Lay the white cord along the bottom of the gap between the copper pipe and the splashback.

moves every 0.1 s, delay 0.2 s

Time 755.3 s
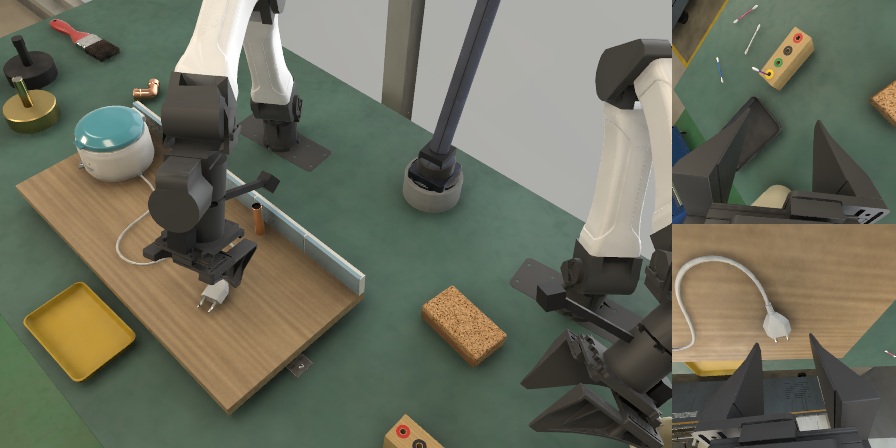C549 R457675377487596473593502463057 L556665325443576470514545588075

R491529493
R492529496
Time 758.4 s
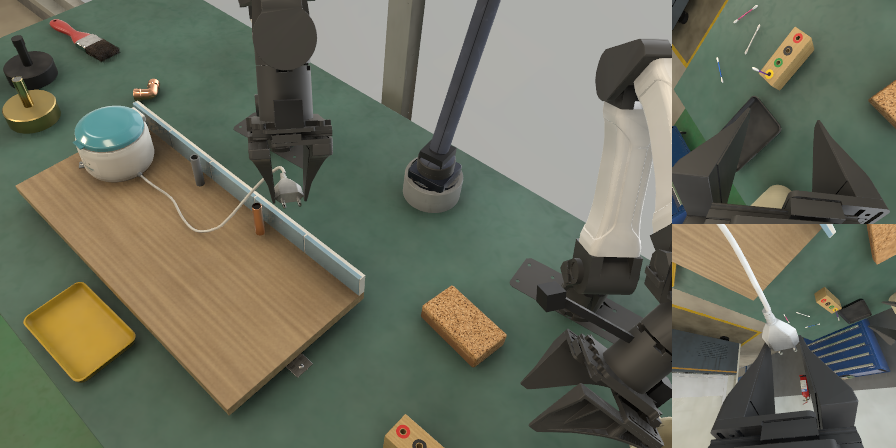C549 R487629375506585448597508524034 L556665325443576470514545588075

R542554545519489504500
R537565531515491504500
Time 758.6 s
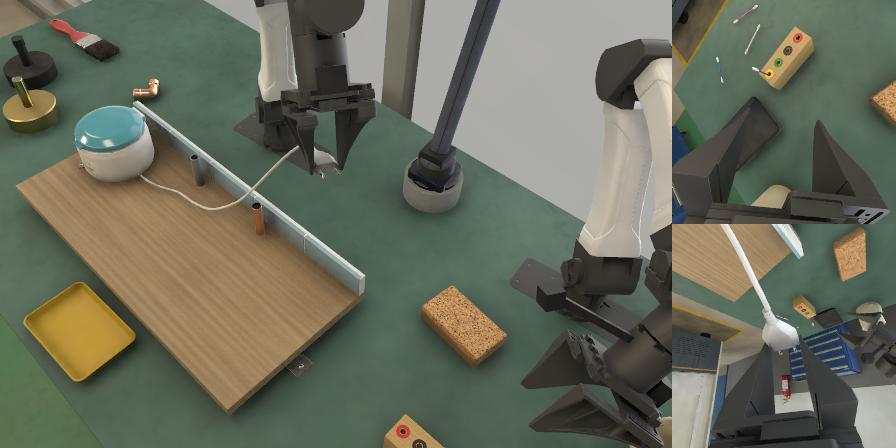C549 R498629385512587452592508538034 L556665325443576470514545588075

R529570512510492503500
R525569489503494500500
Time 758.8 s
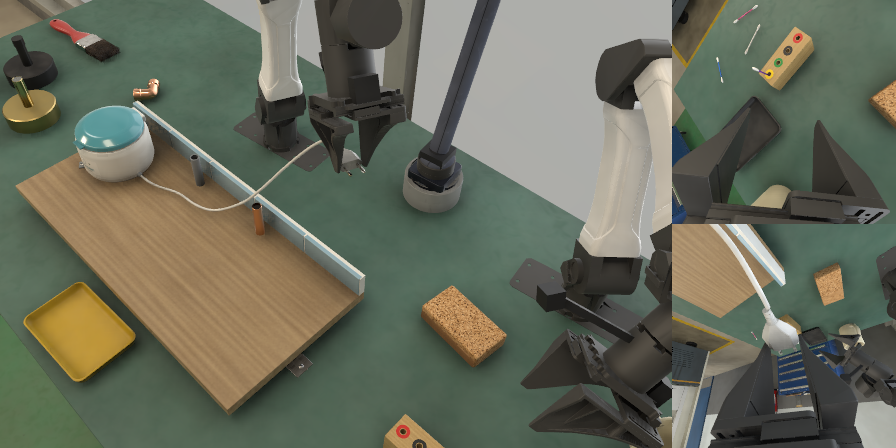C549 R504635390513591460590506543034 L556665325443576470514545588075

R517559464497497498500
R509553444495501497500
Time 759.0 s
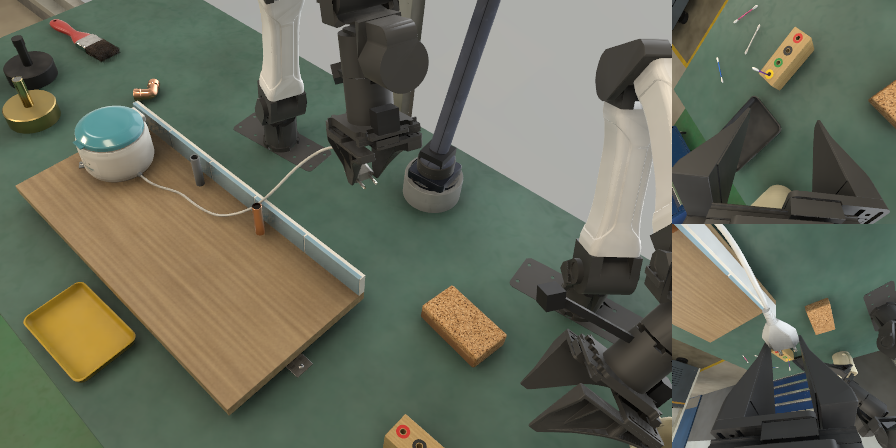C549 R508650397510596474587505549034 L556665325443576470514545588075

R495545431494507496500
R479536424494514496500
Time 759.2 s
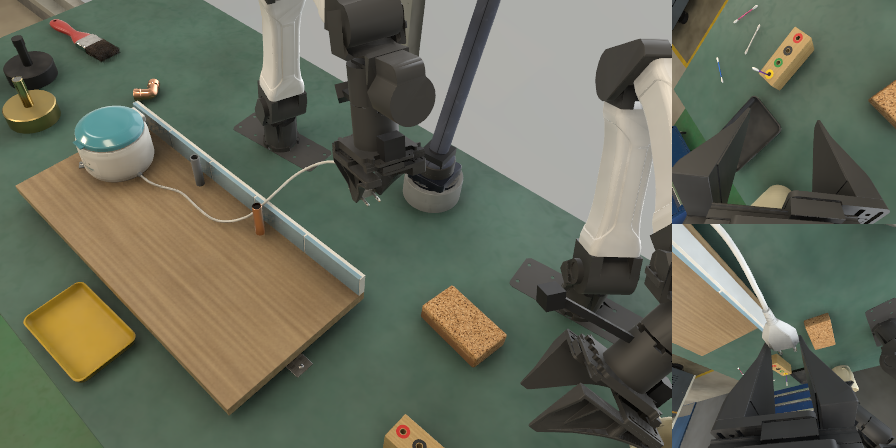C549 R509657394510596474587505550034 L556665325443576470514545588075

R464524422494519497500
R459513421493521497500
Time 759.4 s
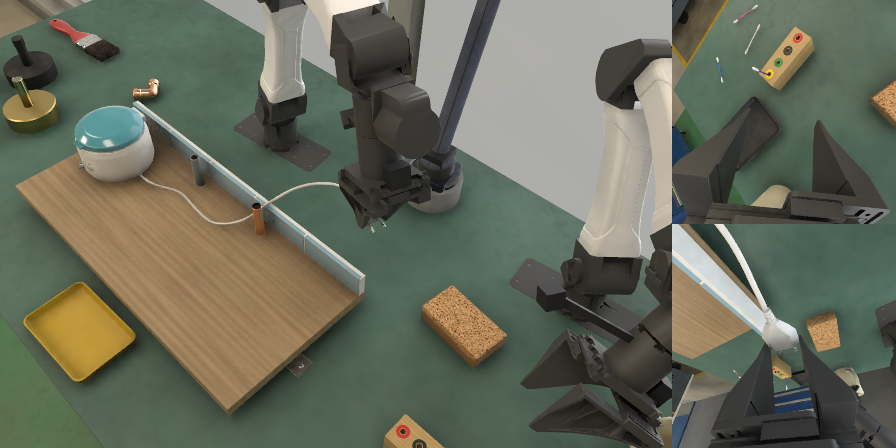C549 R509664386510596473588504547034 L556665325443576470514545588075

R455509424492522497500
R450513433494523498500
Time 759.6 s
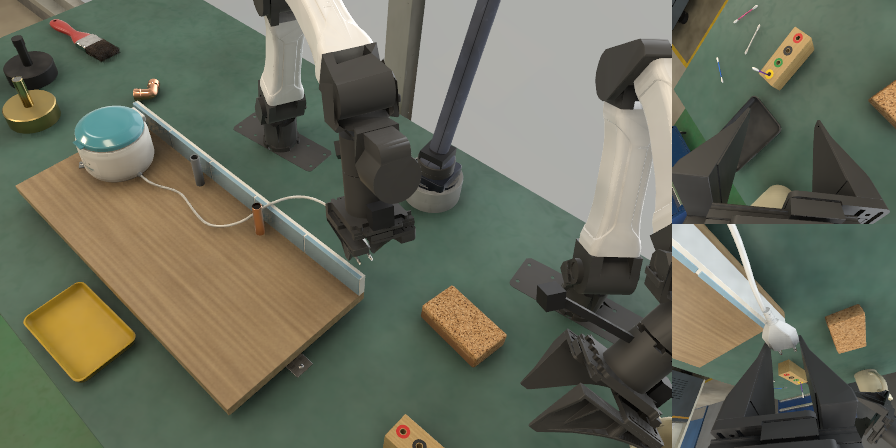C549 R504668379507596473591504540034 L556665325443576470514545588075

R441517446497522499500
R435520456498520500500
